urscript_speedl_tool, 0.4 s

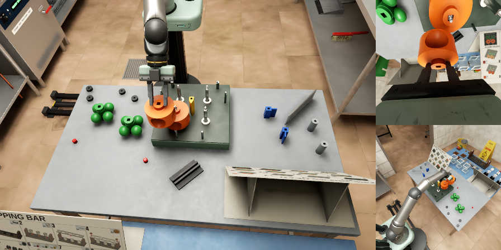R -147 663 562, -6 80 -60, 100 0 -9, 37. Base. Camera 912, -6 82 57, 100 7 0

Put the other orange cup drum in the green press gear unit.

speedl(in_tool([0.063, 0.255, -0.078, 0.00, 0.00, 0.00]), a=5)
rq_move(195)
set_base([0.000, 0.000, 0.000])
